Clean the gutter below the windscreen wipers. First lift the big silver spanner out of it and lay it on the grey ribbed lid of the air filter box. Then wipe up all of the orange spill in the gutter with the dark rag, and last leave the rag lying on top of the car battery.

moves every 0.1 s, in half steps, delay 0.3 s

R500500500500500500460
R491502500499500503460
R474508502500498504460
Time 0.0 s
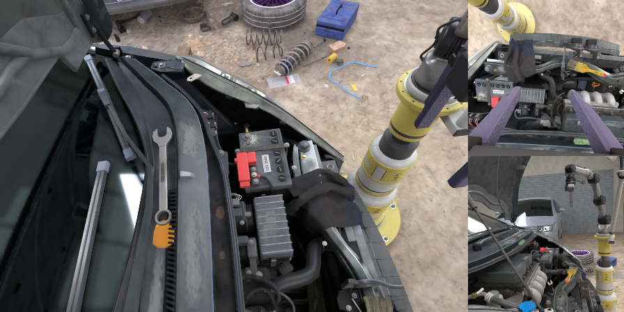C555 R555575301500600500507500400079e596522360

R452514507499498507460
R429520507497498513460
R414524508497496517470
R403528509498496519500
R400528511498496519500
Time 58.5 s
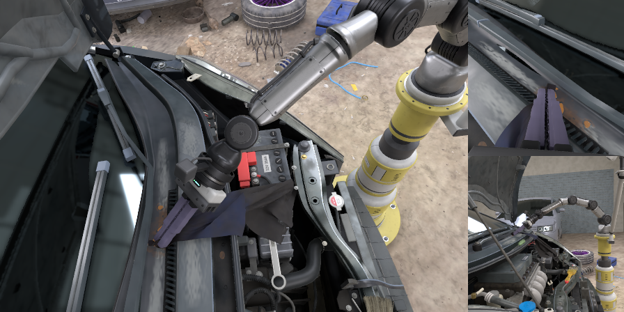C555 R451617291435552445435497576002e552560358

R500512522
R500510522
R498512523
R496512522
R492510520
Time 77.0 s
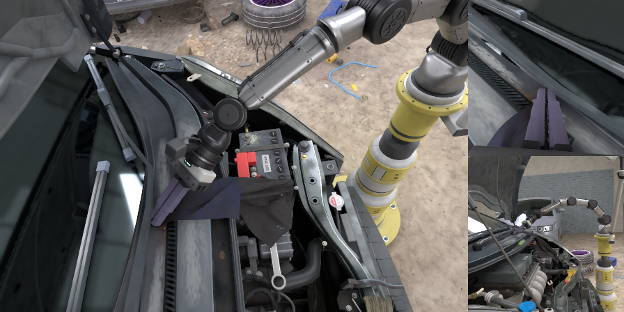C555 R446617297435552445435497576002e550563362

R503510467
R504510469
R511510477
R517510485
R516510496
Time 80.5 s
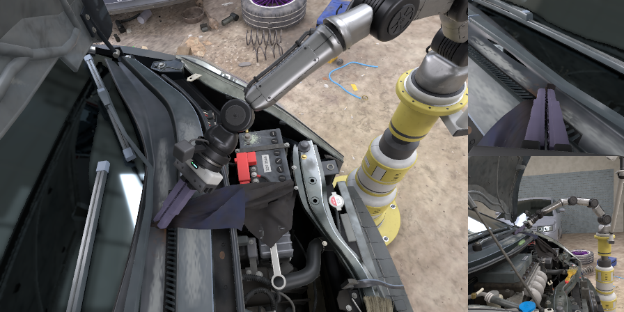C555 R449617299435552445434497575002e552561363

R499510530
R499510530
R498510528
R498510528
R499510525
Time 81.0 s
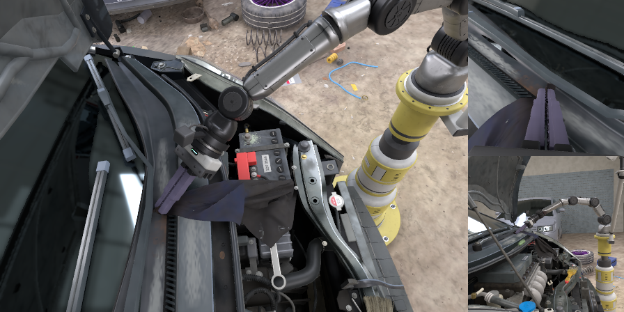C555 R448617306435552445434497575002e553561367

R501510515
R502510508
hold
R501510502
R504508503
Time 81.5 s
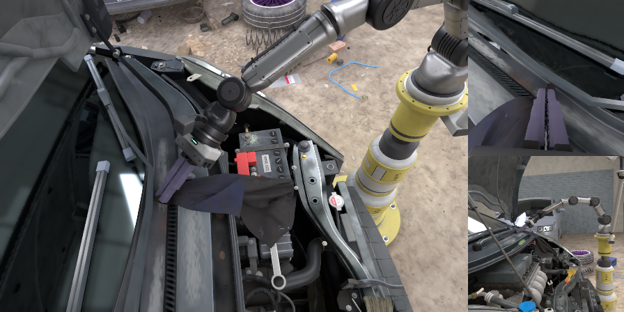C555 R448617311435552445434497575002e553561370

R516496505
R530480510
R540462513507498496500
R543450518512496492500
R548436527518496486500e531418513
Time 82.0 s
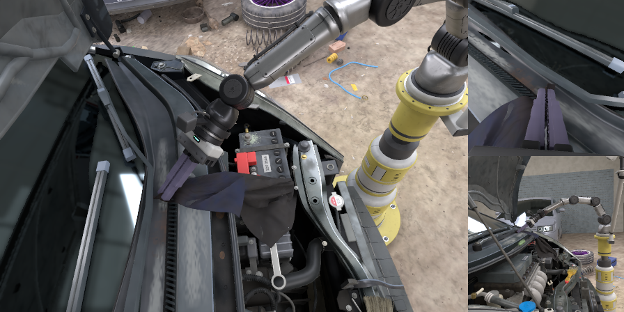C555 R451615312435552445435497576002e556558371

R550432542523494484500
R550440562524494481500
R548450581523496479500
R545458594523496479500
R544464599522496477500
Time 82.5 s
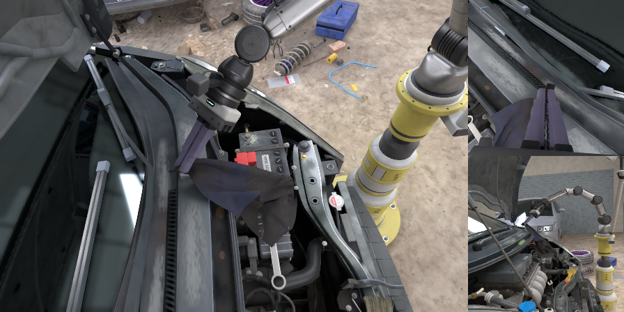C555 R464600322444568453430493571002e565538376

R542468600522498477500
R543466602522498477500
R542470604522496477500
R540478605522496477500
R537488609521498476500
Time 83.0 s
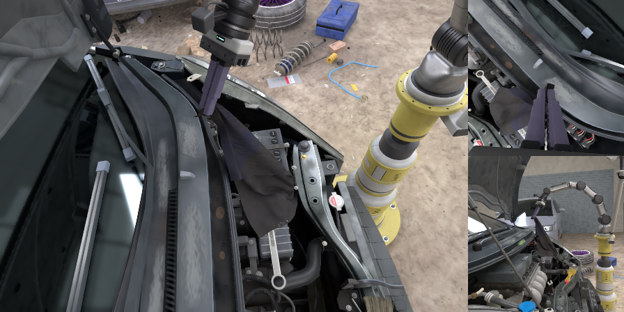C555 R476590348461586467427493568002e571529385

R534496611521498476500
R530506612521500476500
R528516612521500476500
R524534604521500476500
R519546591520500478500
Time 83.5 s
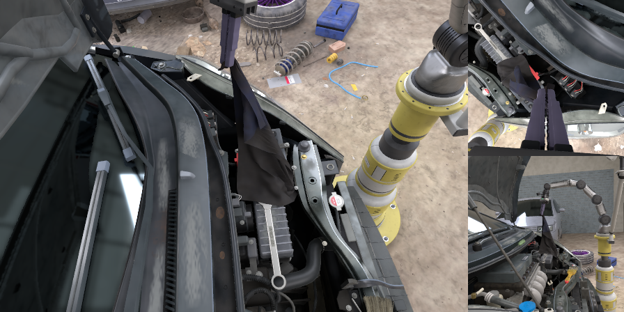C555 R486588378482597484425496566002e570528392

R515570546516502483500
R508588498511500490500
R504594464504500495500
R504594446
R506592436500500500500
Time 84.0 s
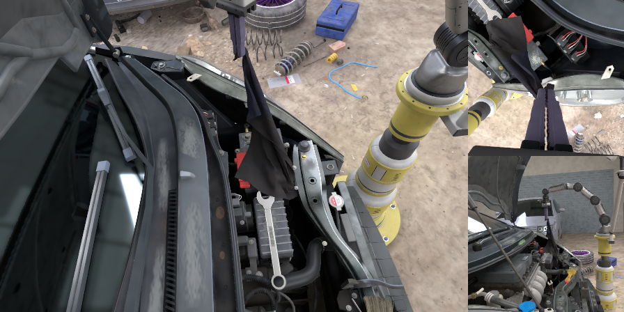C555 R491604394499600500425500566002e564533395

R508588433
R511586434
R512584436
R513582446
R513578460
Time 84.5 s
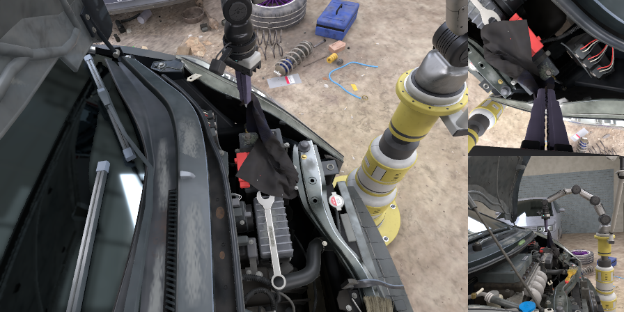C555 R493629378500600500425499566002e560539387

R514578475
R514576484
R511564490
R508548494
R507528496
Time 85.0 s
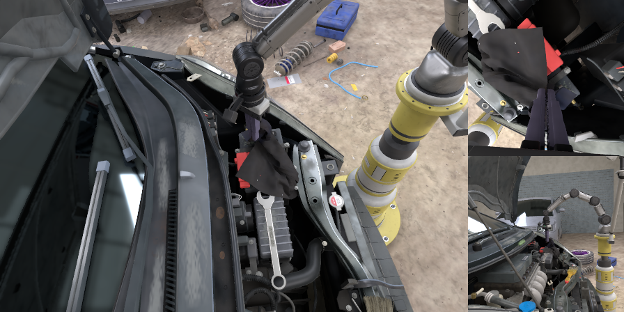C555 R496651368500600500425500566002e555547381

hold
hold
hold
hold
hold
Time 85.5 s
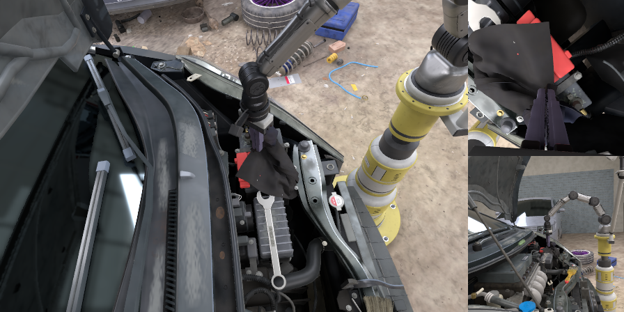C555 R498658367500600500425500566002e554550380

R498500501500500500540
R498500501500500500540
R500498500500500500540
R500498500500500500540
R500500500500500500527
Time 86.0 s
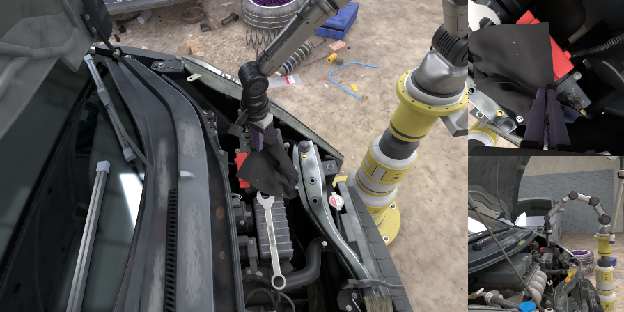C555 R497658367500600500425500566025e554550380

hold
hold
hold
hold
hold
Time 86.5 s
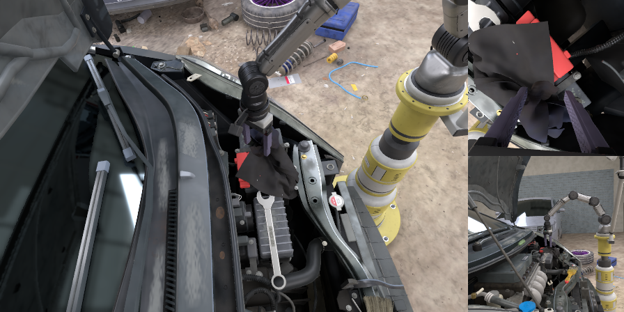C555 R497657367499600500425500566060e554550380

R500494500
R500474500
R500456500
R503446501
R505440502
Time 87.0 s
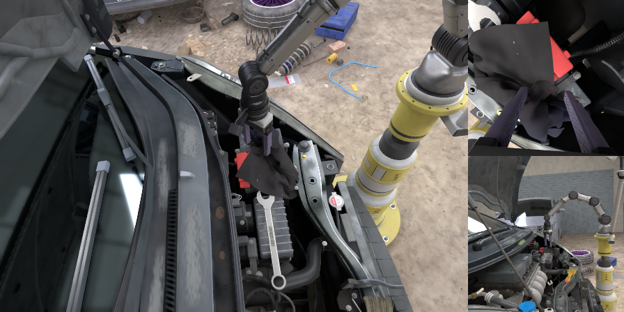C555 R497655367499600500425500566060e555548380

R506428504
R507416505
R511408508
R513402507
R514404506
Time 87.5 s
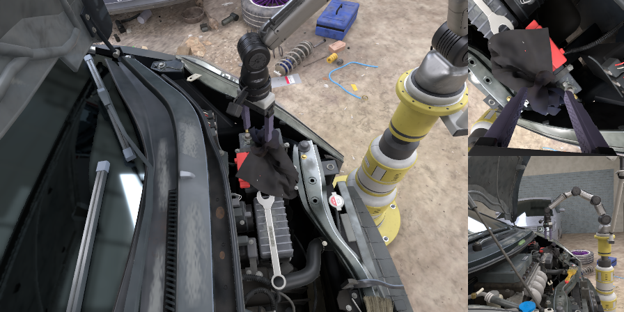C555 R499637368499600500425499566060e562539382

R513412507
R510432506
R505456504
R501480502
R500494500
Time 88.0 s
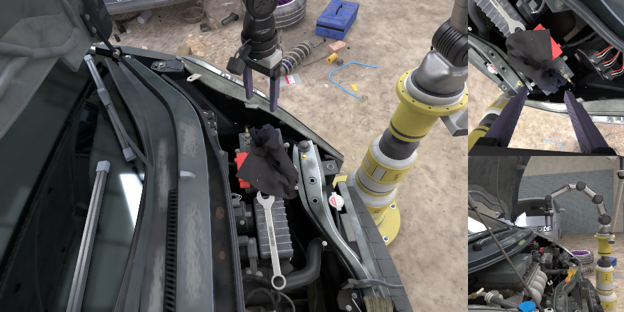C555 R502613370499600500425499566060e571530385

hold
hold
hold
hold
hold
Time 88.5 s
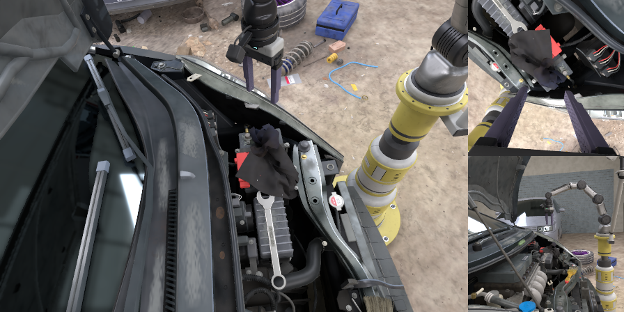C555 R502610370499600500425500566060e572529385

hold
hold
hold
hold
hold
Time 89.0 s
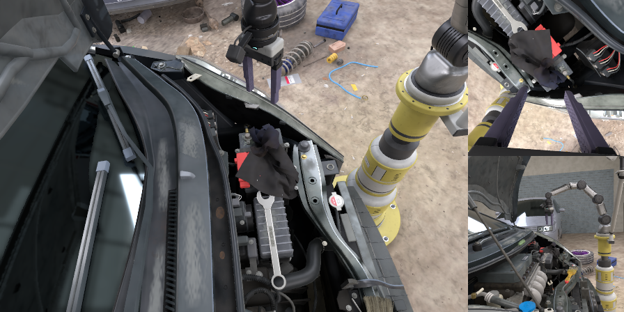C555 R502610370499600500425500566060e572529385

hold
hold
hold
hold
hold
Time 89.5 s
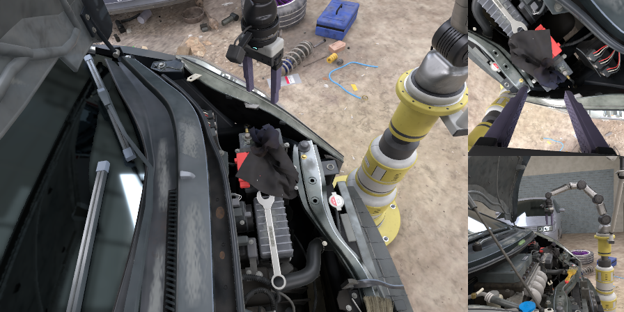C555 R502610370499600500425500566060e572529385

hold
hold
hold
hold
hold
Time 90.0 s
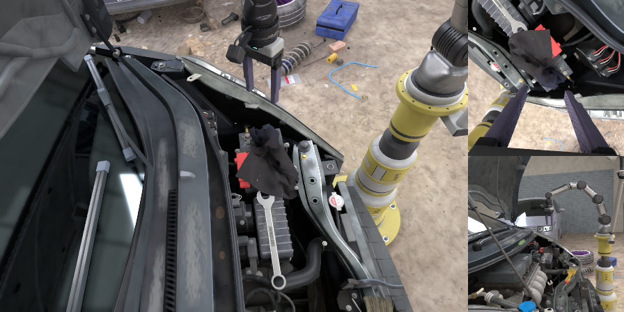C555 R502610370499600500425500566060e572529385

done
